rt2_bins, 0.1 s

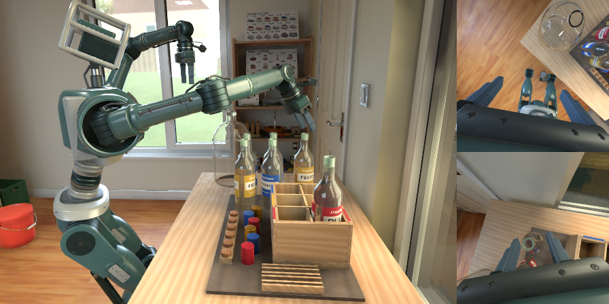R 699 -276 301, 50 -4 -87, -8 -100 0, 50. L 388 152 460, 0 0 -100, 0 -100 0, 110. Base. Camera 30 -1167 509, 36 89 -26, 92 -38 -3

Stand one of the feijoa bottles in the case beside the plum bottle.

0 129 130 128 128 128 128 139 128 128 128 128 128 128 0 128 128 128
